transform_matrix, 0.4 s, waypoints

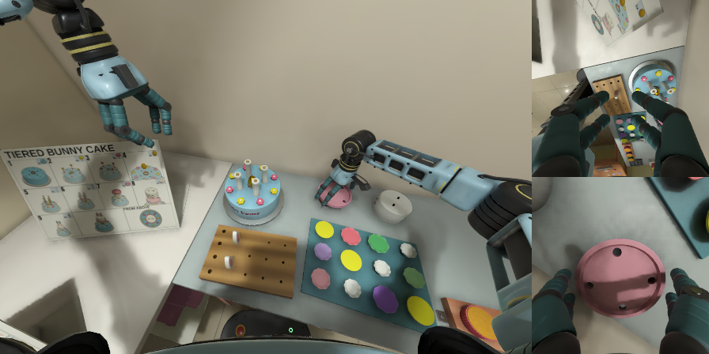R 527 -266 43, 0 0 -100, -50 86 0, 112, tips 19 -71 128, 19 73 128, -19 72 128, -19 -73 127. L 444 232 362, -8 -16 -98, 89 -46 0, 29, tips 19 23 131, 19 -22 131, -19 -22 131, -19 23 131. Base. Camera 132 -1 579, 66 -1 -75, -1 -100 0
right matrix: -0.863 -0.505 0.000 0.527 -0.505 0.863 0.003 -0.266 -0.001 0.002 -1.000 0.043; gripper: 0.112; thumb: 0.019 -0.071 0.128; index: 0.019 0.073 0.128; middle: -0.019 0.072 0.128; ring: -0.019 -0.073 0.127
left matrix: 0.448 0.890 -0.085 0.444 0.876 -0.456 -0.159 0.232 -0.180 -0.003 -0.984 0.362; gripper: 0.029; thumb: 0.019 0.023 0.131; index: 0.019 -0.022 0.131; middle: -0.019 -0.022 0.131; ring: -0.019 0.023 0.131
base: 0.000 0.000 0.000

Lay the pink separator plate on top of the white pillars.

right matrix: -0.863 -0.505 0.002 0.527 -0.505 0.863 0.003 -0.267 -0.003 0.001 -1.000 0.035; gripper: 0.104; thumb: 0.019 -0.063 0.132; index: 0.019 0.062 0.132; middle: -0.019 0.061 0.133; ring: -0.019 -0.062 0.132
left matrix: 0.448 0.890 -0.085 0.443 0.876 -0.456 -0.159 0.232 -0.181 -0.003 -0.984 0.362; index: 0.019 -0.023 0.132; middle: -0.019 -0.023 0.132; ring: -0.019 0.023 0.132
base: 0.001 0.001 0.000
